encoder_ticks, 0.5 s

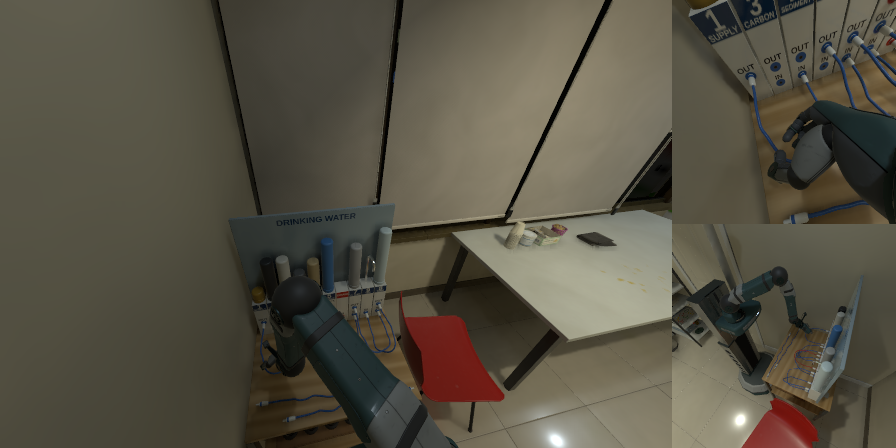R joints -34 62 112 -30 90, 497 332 887, 7 77 -63, 74 -47 -48, 8, tips 18 30 106, 18 64 108, 7 43 74. Torso joints 802. Camera 28 156 1775, 83 -16 -54, -19 -98 0
1664,2751,3318,1702,3077,8,18,30,106,18,64,108,7,43,74,802

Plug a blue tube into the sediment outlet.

1613,2838,3412,1417,2676,8,17,30,106,18,64,108,7,43,74,802
